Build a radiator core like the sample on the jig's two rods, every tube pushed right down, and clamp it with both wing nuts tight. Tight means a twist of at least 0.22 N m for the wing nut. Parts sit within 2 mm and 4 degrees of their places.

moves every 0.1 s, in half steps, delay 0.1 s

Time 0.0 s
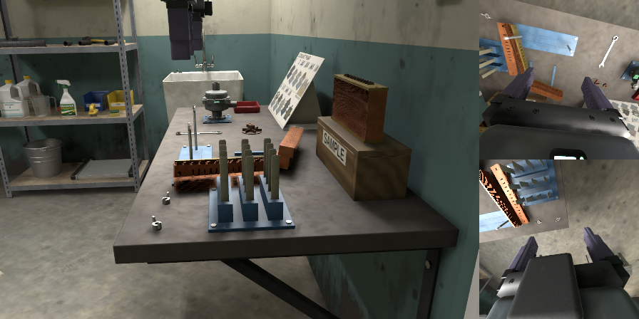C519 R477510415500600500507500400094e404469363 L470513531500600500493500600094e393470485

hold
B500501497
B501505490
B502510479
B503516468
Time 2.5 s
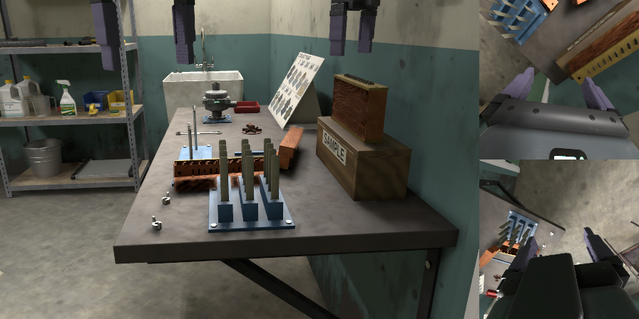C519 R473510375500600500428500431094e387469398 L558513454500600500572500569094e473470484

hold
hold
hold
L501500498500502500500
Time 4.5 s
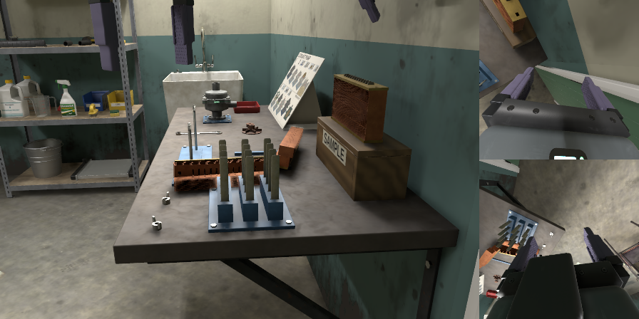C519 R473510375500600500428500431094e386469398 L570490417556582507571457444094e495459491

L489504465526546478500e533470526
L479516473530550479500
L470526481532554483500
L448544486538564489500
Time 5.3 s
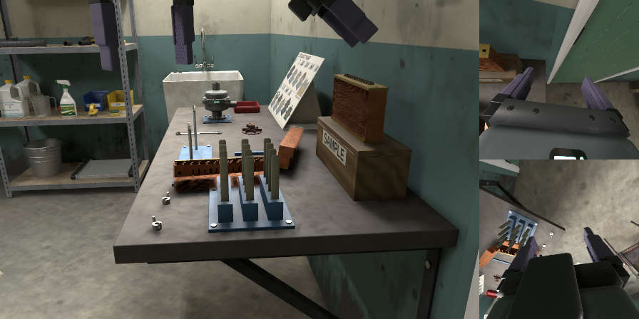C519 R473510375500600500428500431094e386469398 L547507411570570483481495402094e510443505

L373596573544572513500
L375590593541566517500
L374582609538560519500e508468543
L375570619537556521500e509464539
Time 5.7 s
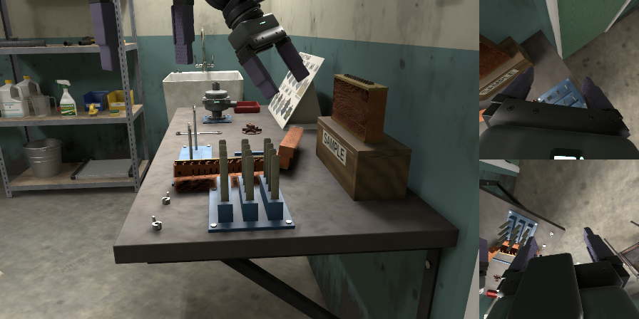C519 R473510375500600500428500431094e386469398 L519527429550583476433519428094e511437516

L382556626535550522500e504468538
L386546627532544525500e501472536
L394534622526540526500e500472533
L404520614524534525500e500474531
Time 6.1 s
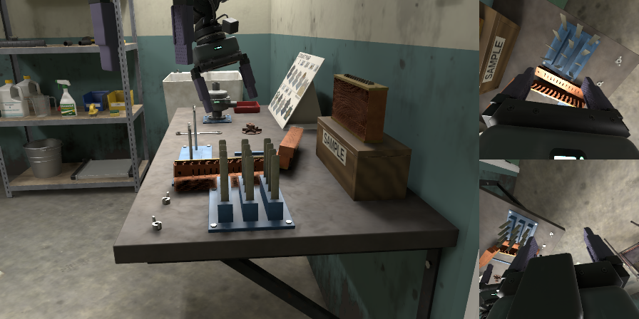C519 R473510375500600500428500431094e386469398 L493539457527595484409519464094e512430525

L415510605521528523500e501476524
L424504594518524521500e499480523
L436498578514518519500e499482521
L449496562511514516500e499486513
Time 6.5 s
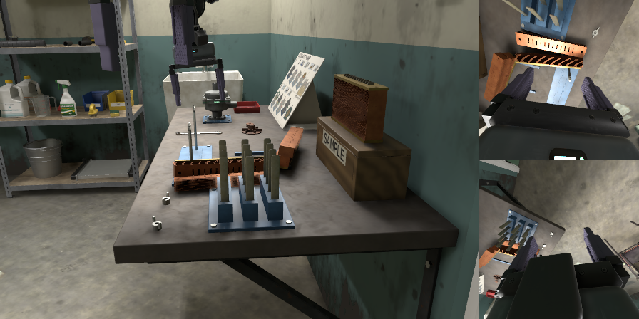C519 R473510375500600500428500431094e386469398 L475541480508600495401507486094e512425531

L462496545507510511500e499490509
L476496530505506508500
L489498514
L496500502502500501500
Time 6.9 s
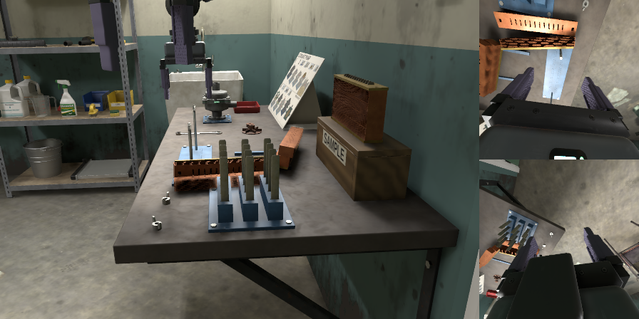C519 R473510375500600500428500431094e386469398 L467540489500600499400500493094e512422534

hold
L501500498
hold
R500502500 L500498500
R500510500e500508500 Le500502504
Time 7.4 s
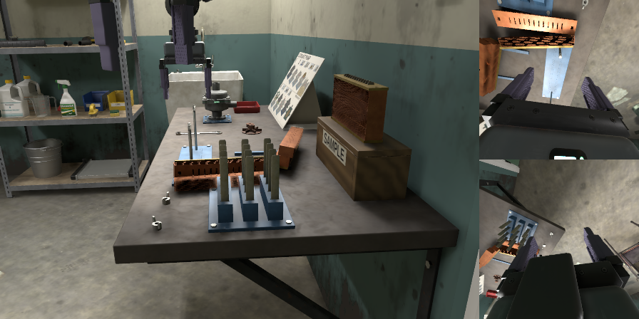C519 R473510375500600500428500431094e386469398 L467540489500600500400500493094e512422534

R500520500e500520500 Le500506507
R499524502e500526500 Le502510508
R500524500e500526500 Le501510510
R500520500e500522500 L502500501e500508507
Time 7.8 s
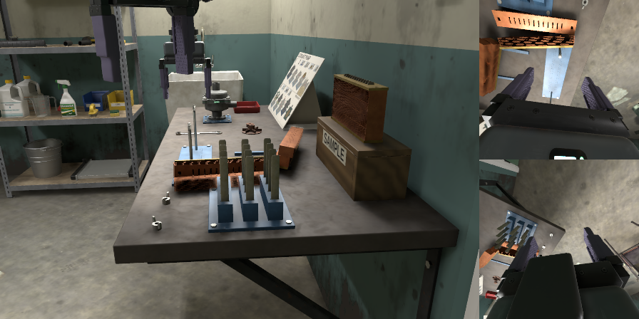C519 R473514375500600500428500431094e386473398 L467540489500600500400500493094e512423535

R500512500e500512500 L500502500e501506503
hold
hold
hold
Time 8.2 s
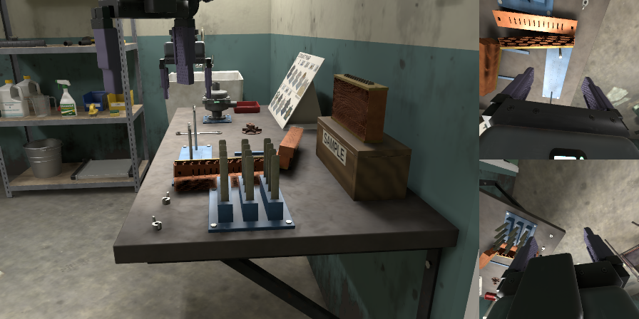C519 R473517375500600500428500431094e386476398 L467540489500600500400500493094e512424536

R500500500
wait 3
L503500499500496500500
L506500499500490500496
L508500498500482500500
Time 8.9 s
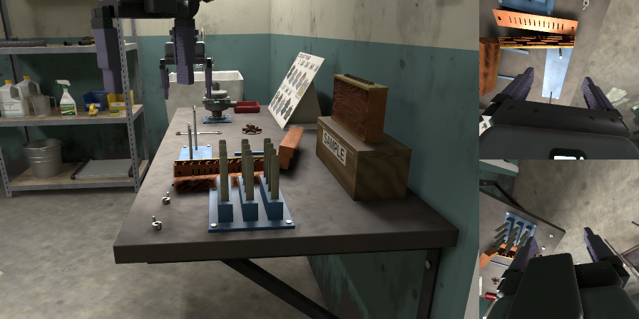C519 R473517375500600500428500431094e386476398 L467540489500600500400500491094e512424536

L511500498500474500492
L514500497499466502500
L517500496499464502488
L517500496499464502500
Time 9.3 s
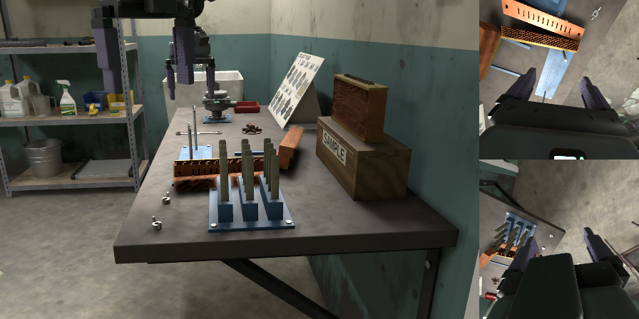C519 R473517375500600500428500431094e386476398 L470540488499600499405499469082e512424537

L517500496499462502496
L517500496502462501500
L517500496502462501497
L518500495499462502500
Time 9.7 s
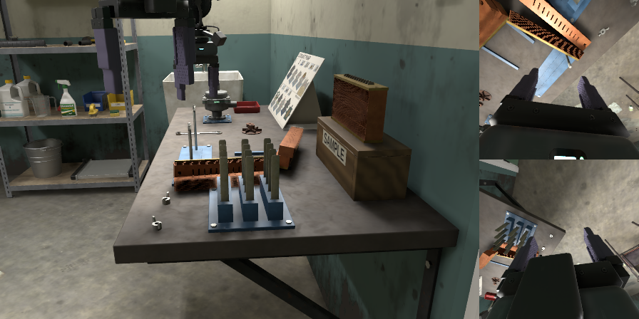C519 R473517375500600500428500431094e386476398 L474540487498600499418498443075e512422538

L518500497499464502496
L517500496500464500500
L516500494502462501496
L515500495501462503500
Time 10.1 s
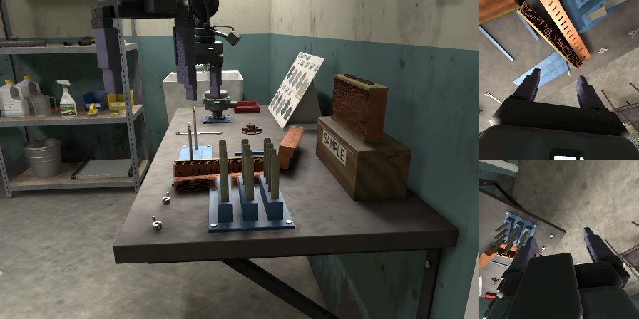C519 R473517375500600500428500431094e386476398 L478540487498600499438497421067e512421538

L518502495499464502496
L518510497501464503500
L517516496502462501497
L515524495502462501500
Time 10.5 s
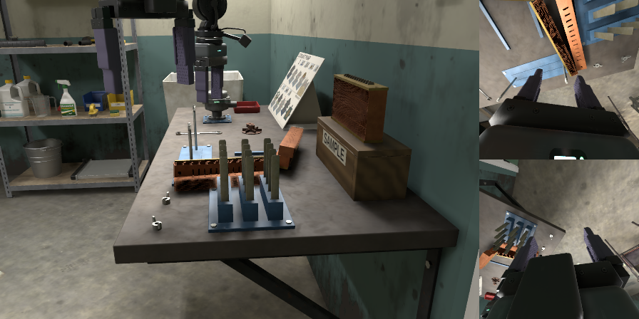C519 R473517375500600500428500431094e386476398 L482542486496600498464497407060e512421538

L517534496501462503496
L517546496499464502500
L517554496500464500496e502528478
L515560495501462503500
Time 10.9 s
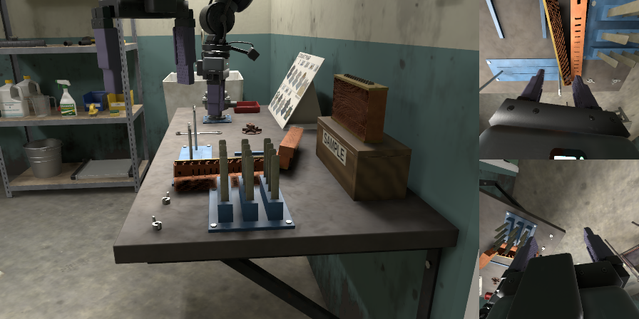C519 R473517375500600500428500431094e386476398 L485550485496600497492497400052e512425536

L518564495501462503497
L515562498502466501500
L513556499502472501500
L509540496500480500500
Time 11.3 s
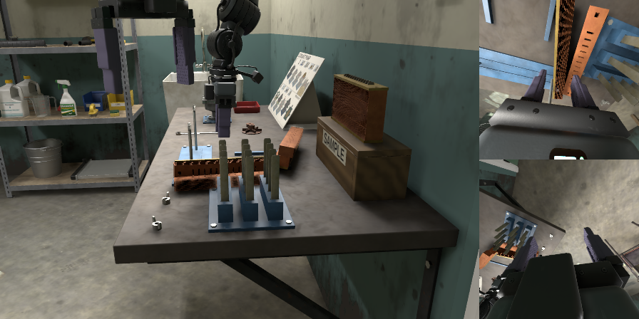C519 R473517375500600500428500431094e386476398 L489564484495600497520498402049e511434530

L506522499500488500500
L503508499500494500500
L501502498
hold
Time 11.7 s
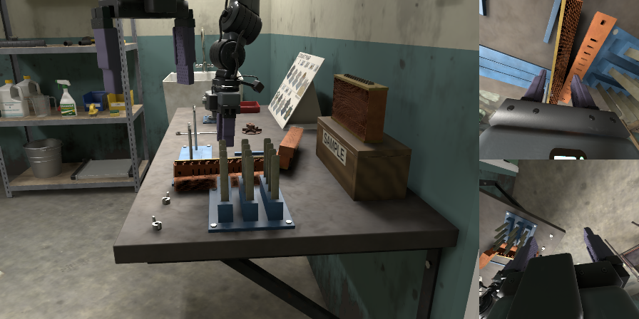C519 R473517375500600500428500431094e386476398 L490569483495600497528498404049e510438528

hold
L499508502500500500497
L499520502500500500494
L497538501
L497552498
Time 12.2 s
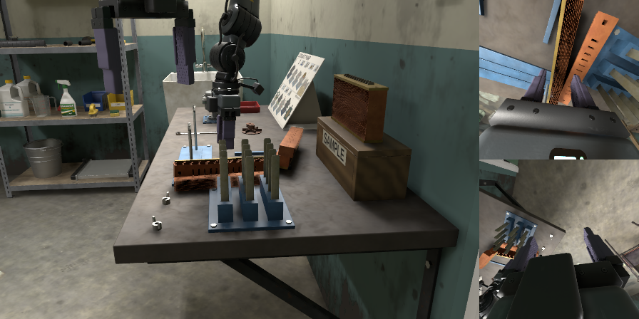C519 R473517375500600500428500431094e386476398 L490571484495600497528498404049e510439527

L495554497
L498546499
L499532502
L500520500
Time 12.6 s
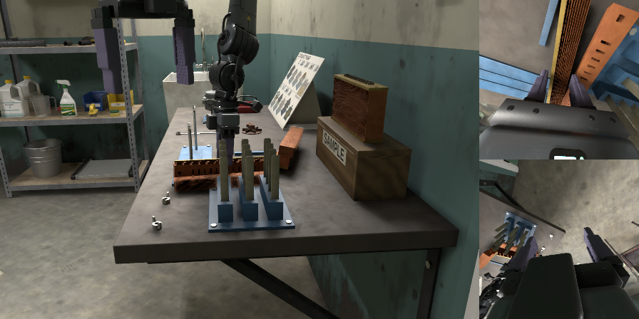C519 R473517375500600500428500431094e386476398 L489581483495600497528498404043e506447522

L500510500
hold
L500500500
L500500500500500500460
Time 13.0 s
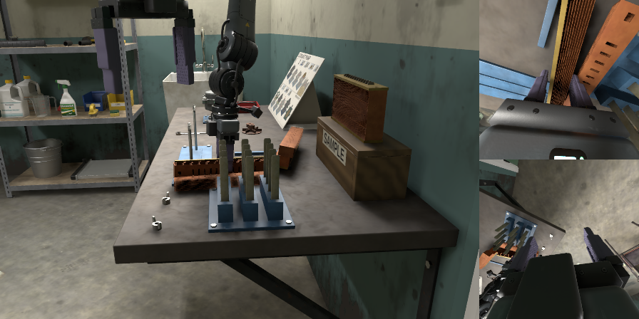C519 R473517375500600500428500431094e386476398 L489585483495600497528498404043e505449521

L500500500500500500460
L500500500500500500460
hold
L500500500500500500466
hold
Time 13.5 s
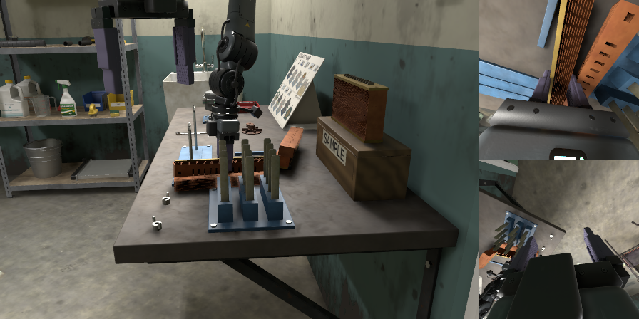C519 R473517375500600500428500431094e386476398 L489585483495600497528498404034e505449521

hold
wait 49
L500488500
L500472500
L503454499
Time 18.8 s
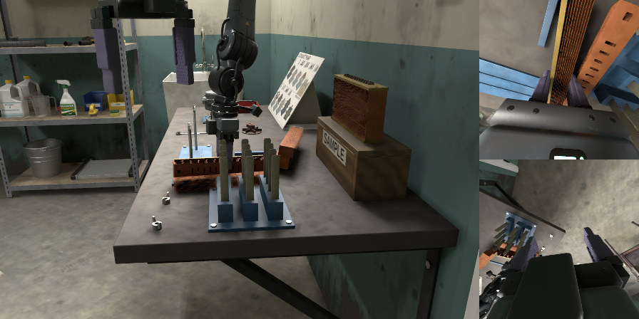C519 R473517375500600500428500431094e386476398 L489583483495600497528498404034e506449522

L503438499
L502418497501500498500
L500402496504500498500
L502394494504500498500e521434530
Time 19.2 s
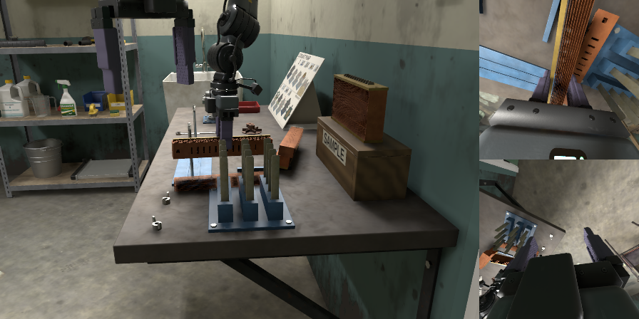C519 R473517375500600500428500431094e386476398 L489568483496600497528499404034e509439528

L502396497502502497500e518434528
L503406502502508494500
L505424508503514492500
L508460514502524489500
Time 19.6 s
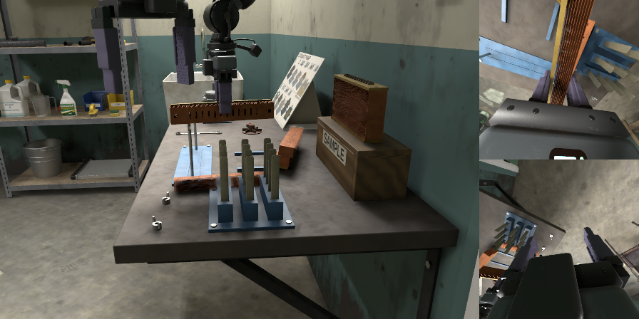C519 R473517375500600500428500431094e386475398 L490546483500600499524499403034e513425535

L510492521503532488500
L510504525503534488500
L510504525503534488500
L510504525506532487500
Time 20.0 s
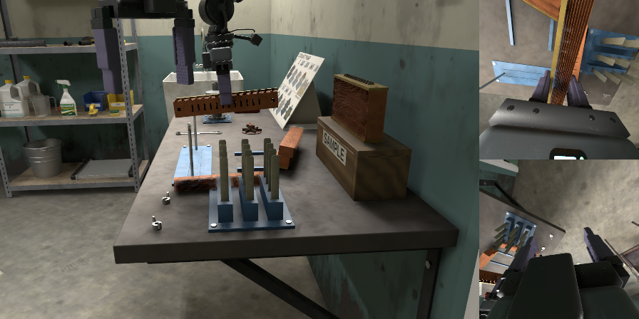C519 R473517375500600500428500431094e386475398 L492543487510600500500500400034e512421538

L508504524507532485500
L509504523506532487500
L510504525507532488500
L512504526509532486500
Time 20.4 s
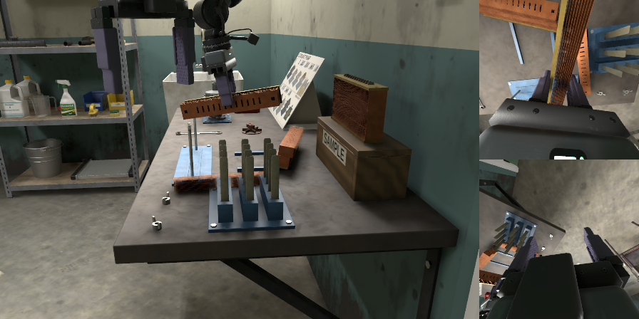C519 R473517375500600500428500431094e386475398 L494545493520598501475506403034e511420540

L510504525509532486500
L509504523510532488500
L509506523510532488500
L509510523511530486500
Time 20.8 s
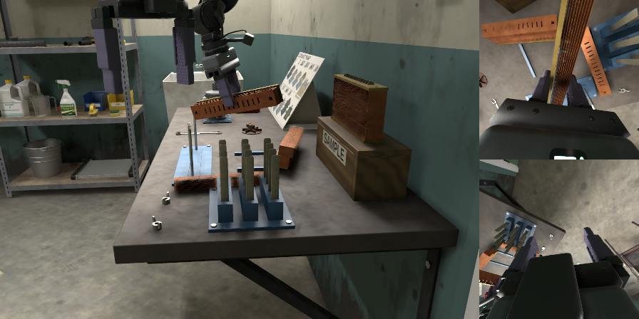C519 R473517375500600500428500431094e386475398 L496546498529596502455516412034e510420542

L509514523512528484500
L509518520511526483500
L510522518512524481500
L509526520515524481500
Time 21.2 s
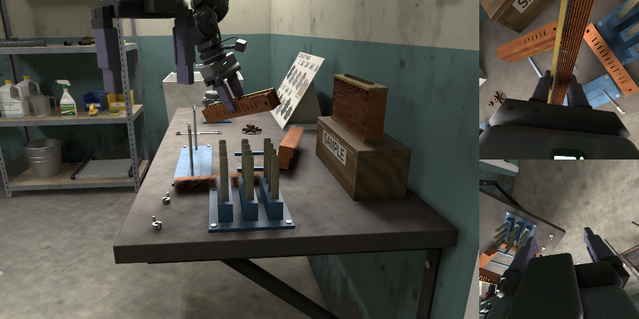C519 R473517375500600500428500431094e386475398 L499550503542591503438531427034e509425541

L509528520515522481500e497554463
L510530518513520480500e493560458
L512530515514520478500e485562464
L508530517516520479500e474562470
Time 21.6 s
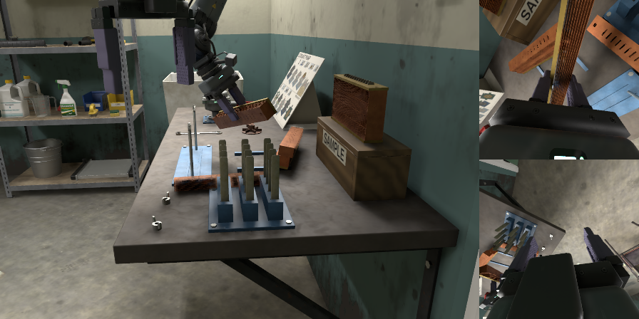C519 R473517375500600500428500431094e386476398 L501556507556583504433548443034e508437534

L508530517515518481500e468560475
L508530517516516482500e465558478
L506530516517516480500e465558473
L506530516517516480500
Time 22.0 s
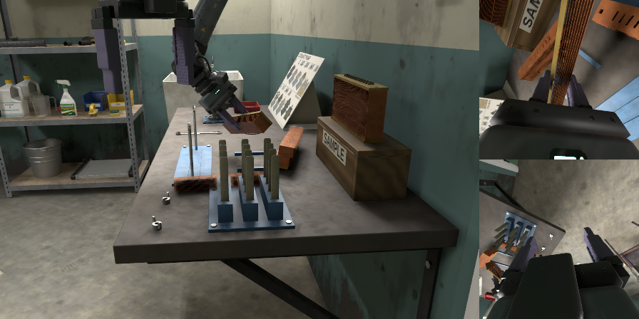C519 R473517375500600500428500431094e386476398 L503563511568573505435564459034e501450528

L508528514517514480500
L509528515518514483500
L508528514518514483500
L506526516519512481500
